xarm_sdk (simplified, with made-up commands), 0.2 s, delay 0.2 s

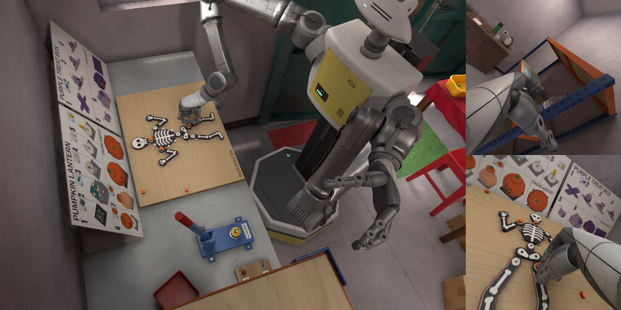R 548 -288 49, 8 8 -99, 90 -44 4, 0, tips 18 41 122, 19 60 124, 7 47 80, -11 43 71. L 555 378 575, 99 -14 -3, -14 -99 7, 104, tips 9 10 133, 25 -112 135, 7 -113 135, -11 -113 131. Base. Camera 899 434 1108, -34 -40 -85, -85 51 11
right.set_servo_cartesian([547.6, -287.7, 48.7, 177.7, -6.0, 64.3])
right.set_gripper_position(0)
right.move_thumb(18.1, 40.9, 122.4)
right.move_index(19.0, 59.6, 124.3)
right.move_middle(6.7, 46.6, 79.9)
right.move_ring(-11.0, 43.2, 70.9)
left.set_servo_cartesian([555.1, 377.8, 574.7, 108.9, -85.5, 63.1])
left.set_gripper_position(850)
left.move_thumb(8.8, 9.9, 133.1)
left.move_index(24.9, -112.5, 134.8)
left.move_middle(6.5, -112.5, 135.3)
left.move_ring(-11.4, -113.2, 131.3)
base.move(0.0, 0.0, 0.0)

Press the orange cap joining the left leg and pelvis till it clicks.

right.set_servo_cartesian([547.6, -287.9, 42.1, 177.7, -6.0, 64.3])
right.move_thumb(18.4, 46.3, 121.5)
right.move_index(20.3, 53.8, 122.2)
right.move_middle(6.8, 46.6, 77.9)
right.move_ring(-11.0, 43.4, 70.3)
left.set_servo_cartesian([555.2, 377.9, 574.6, 108.1, -85.4, 64.0])
base.move(-0.1, 0.0, 0.0)
